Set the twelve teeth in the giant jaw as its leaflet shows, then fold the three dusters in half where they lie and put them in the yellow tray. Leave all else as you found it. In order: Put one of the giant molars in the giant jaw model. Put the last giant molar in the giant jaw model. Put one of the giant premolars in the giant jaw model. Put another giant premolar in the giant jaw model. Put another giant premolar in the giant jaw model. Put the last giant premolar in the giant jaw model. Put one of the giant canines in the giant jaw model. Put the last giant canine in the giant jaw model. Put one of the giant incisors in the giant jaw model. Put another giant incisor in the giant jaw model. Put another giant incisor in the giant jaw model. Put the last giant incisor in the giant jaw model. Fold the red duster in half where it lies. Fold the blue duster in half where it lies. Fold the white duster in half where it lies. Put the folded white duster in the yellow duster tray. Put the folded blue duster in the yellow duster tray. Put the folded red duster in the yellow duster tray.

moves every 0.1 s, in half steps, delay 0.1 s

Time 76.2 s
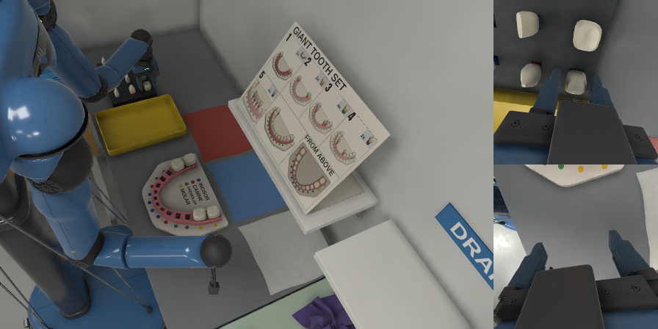C554 R499782367488593534594500533094e427740353 L431805555500600500590500543037e404735481

hold
hold
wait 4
L500490500
L500476500
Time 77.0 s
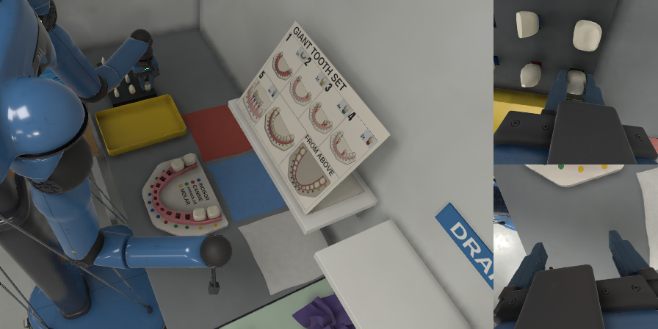C554 R499782367488593534594500533094e427740353 L431805555500600500590500543026e404735481

L499458498
L499440498
L505426492500502500500
L514424480498506501500
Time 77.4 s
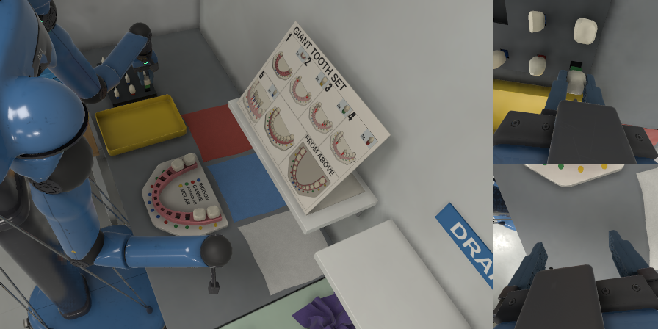C554 R499782367488593534594500533094e427740353 L431796555500600501590500543026e404736480

L532452455498516501500
L551484433498526501500
L558498424500530500500
L559500421500528500500
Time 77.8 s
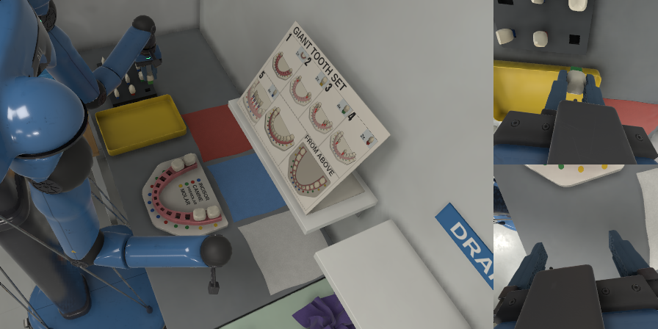C554 R499782367488593534594500533094e427740353 L438785546500600500595500532026e404737474

L557500420499528498500
L552500418497528499500
L545500416498528501500
L539502414500528500500
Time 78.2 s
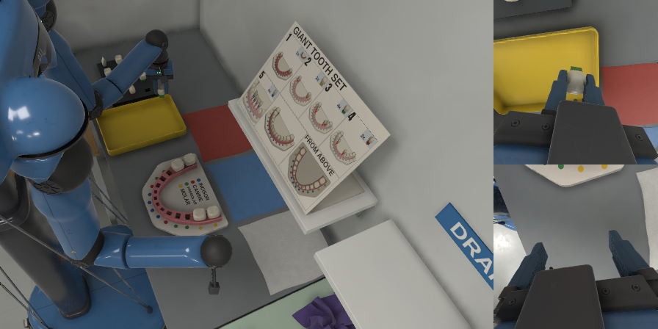C554 R499782367488593534594500533094e427740353 L450785528500600500599500511026e403739465

L534502410499528498500
L528500407497530499500
L523500405497530499500
L519502405499530498500
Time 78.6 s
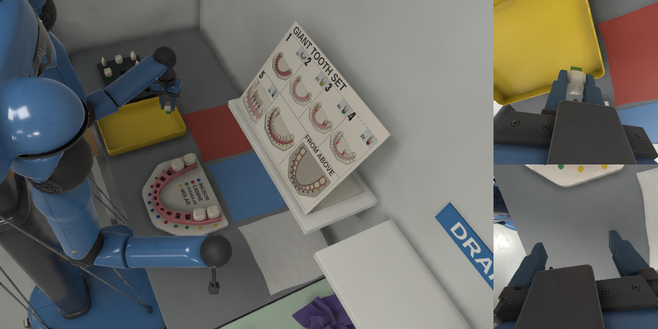C554 R499782367488593534594500533094e427740353 L458785508500600500599500488026e399740457

L514502404500530500500
L510502404498530501500
L507502403497530499500
L505502403497528499500
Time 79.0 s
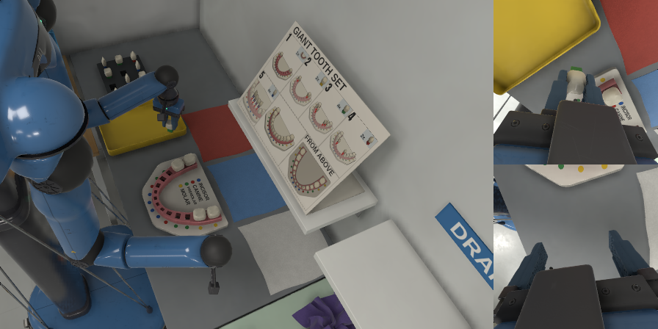C554 R499782367488593534594500533094e427740353 L462786487500600501594501465026e392741451

L504502404500528500500
L504502404500528500500
L505504403497528499500
L506510410497528499500
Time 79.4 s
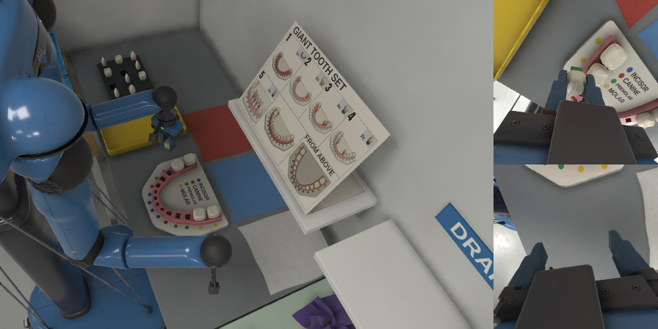C554 R499782367488593534594500533094e427740353 L463786465500600501584501446026e385740450

L503530441498518501500
L501548474498506501500
L501544491
L501528497
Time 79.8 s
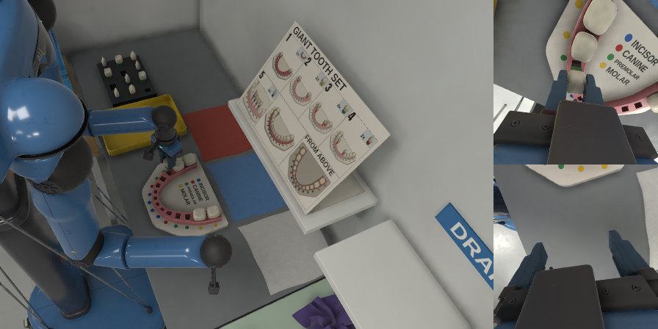C554 R499782367488593534594500533094e427740353 L463792452500600501576501435026e384740452

L500512500
hold
hold
L500502500
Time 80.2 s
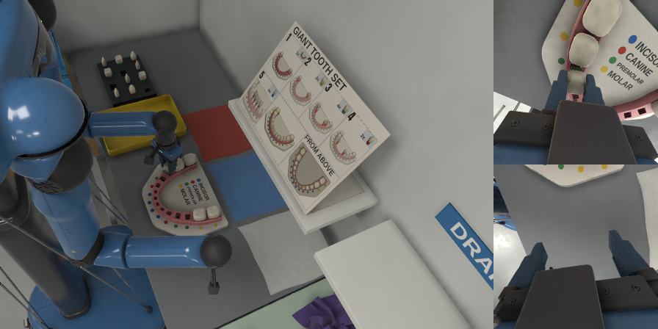C554 R499782367488593534594500533094e427740353 L463796452500600500576500435026e384740452

L498504501
L499506503
L500506500
L500506500
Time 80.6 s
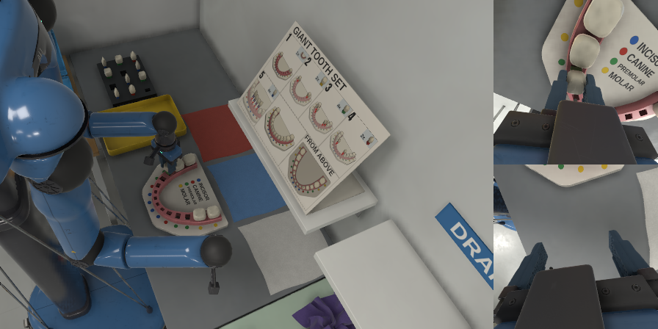C554 R499782367488593534594500533094e427740353 L463797452500600500576500435026e383740452

L500506500
L500504500
L500504500
hold
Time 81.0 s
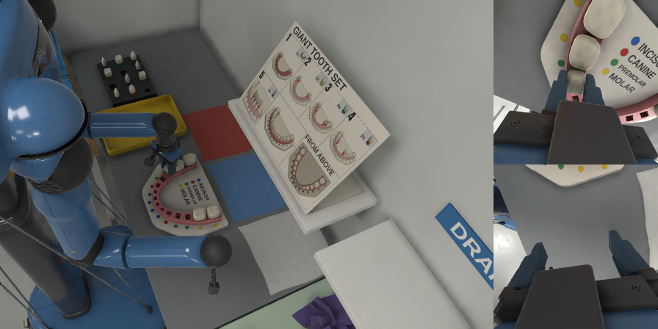C554 R499782367488593534594500533094e427740353 L463798452500600500576500435026e383740452

hold
hold
L500502500
L500506500
L500510500
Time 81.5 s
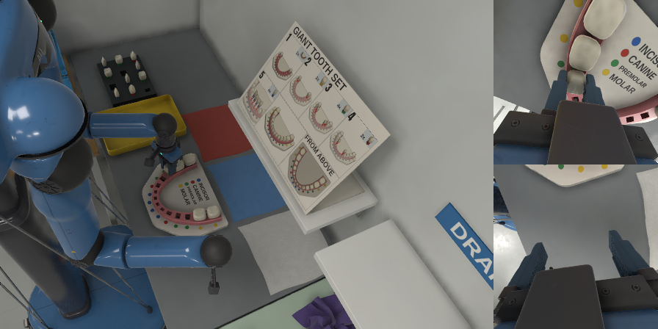C554 R499782367488593534594500533094e427740353 L463799452500600500576500435026e383740452

L500512500
L500514500
L500514500
L500510500
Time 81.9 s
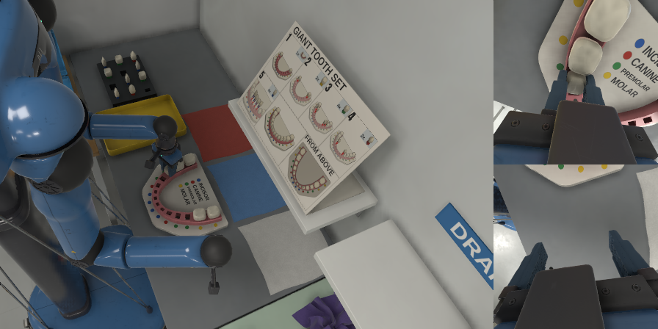C554 R499782367488593534594500533094e427740353 L463802452500600500576500435026e384740452

L500508500
hold
hold
hold
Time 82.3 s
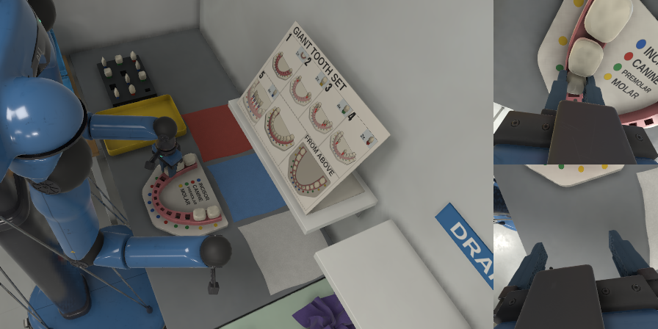C554 R499782367488593534594500533094e427740353 L463803452500600500576500435026e384740452

L500506500500500500516
hold
hold
hold
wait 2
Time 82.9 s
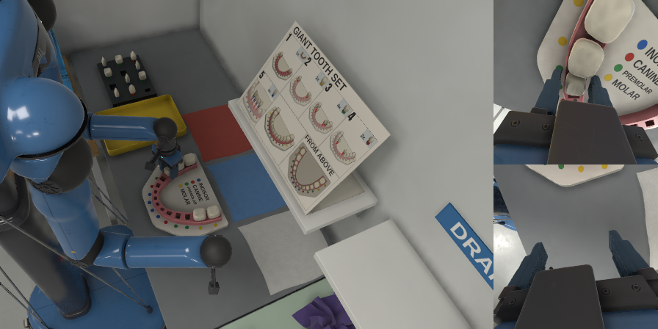C554 R499782367488593534594500533094e427740353 L463804452500600500576500435042e384740452

hold
hold
L500488500
L500472500
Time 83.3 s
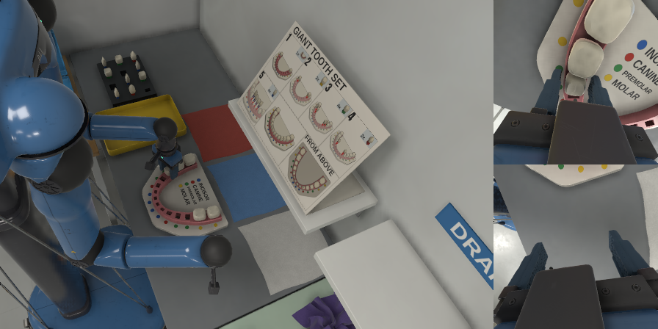C554 R499782367488593534594500533094e427740353 L463804452500600500576500435042e384740452

L499452503
L496438512500498500500
L494456545500488500500
L489480577500478500500
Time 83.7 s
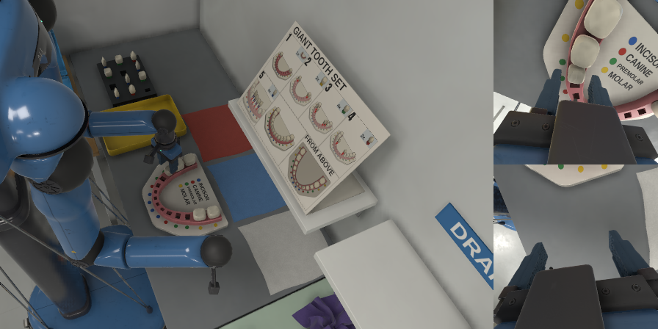C554 R499782367488593534594500533094e427740353 L463794453500600500576500435042e383740452

L486494591500476500500
L488498595501476502500
L488500595501474502500
L488500595500474500500
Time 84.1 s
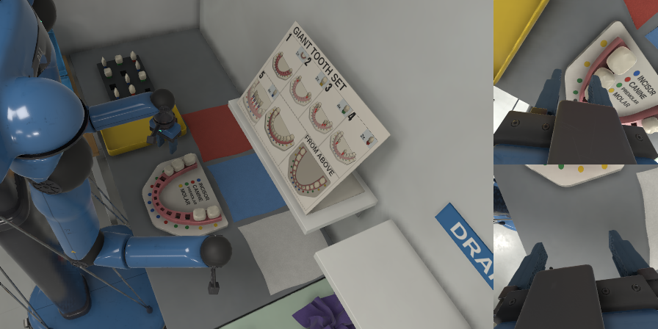C554 R499782367488593534594500533094e427740353 L460791472500600500586500449042e384740449

L488498595502476499500
L486498596503476501500
L485498594503474501500
L482500593501474502500
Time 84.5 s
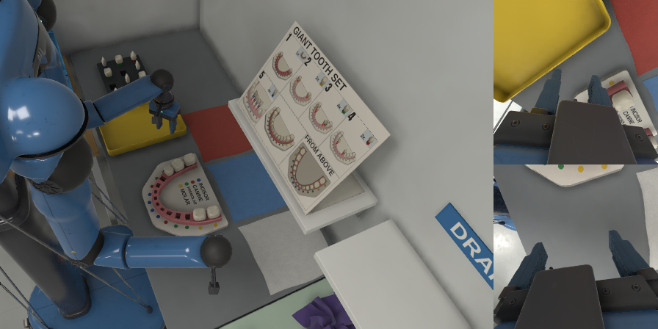C554 R499782367488593534594500533094e427740353 L457791493500600500594499467042e390740450

L479500594500472500500
L477500595502472499500
L474500594503474501500
L471500591503474501500
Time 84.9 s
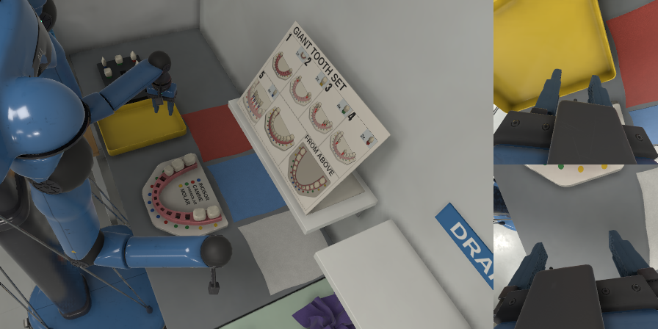C554 R499782367488593534594500533094e427740353 L453791513501600499599499487042e397740456

L468500590502476499500
L464500589500476500500
L461500586501476502500
L458500585501476502500
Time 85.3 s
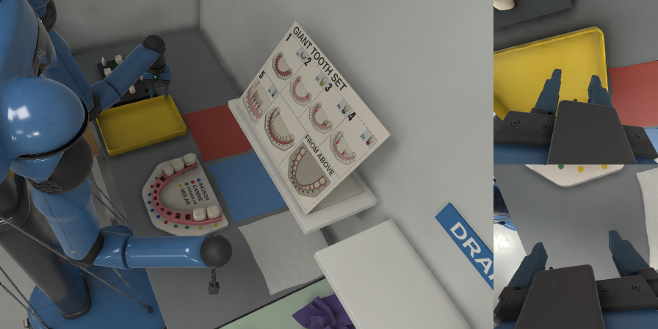C554 R499782367488593534594500533094e427740353 L445791533501600499600499506042e402739466

L453502583502476499500
L450502582502476499500
L451502579501476502500
L451500579501476502500
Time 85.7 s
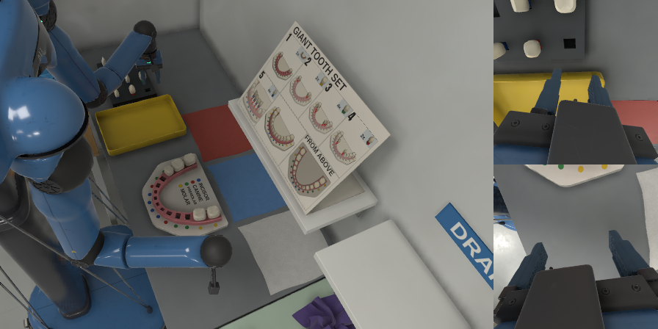C554 R499782367488593534594500533094e427740353 L435791551501600500597499525042e404736478

L454502576502476499500
L461504565502480499500
L477510539501488502500
L489514517
